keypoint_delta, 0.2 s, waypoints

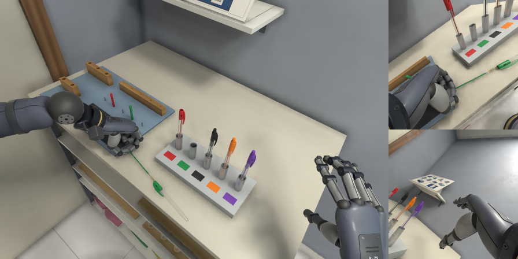R 257 372 216, -7 42 90, -3 -91 42, 96, tips 15 -12 123, 21 106 124, 4 106 125, -13 107 122, -28 104 102. L -143 552 418, 13 98 -15, -75 0 -66, 0, tips 17 -38 106, 19 -51 108, 7 -44 67, -10 -42 60, -21 -41 54. Base. Camera 553, 6 72 69, 100 -8 0

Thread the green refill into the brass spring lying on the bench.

R500500500t500500500i500500500m500500500r500500500l500500500 L500500499498500497504500503t500499499i500502499m500500500r500500499l501500500 B500500500
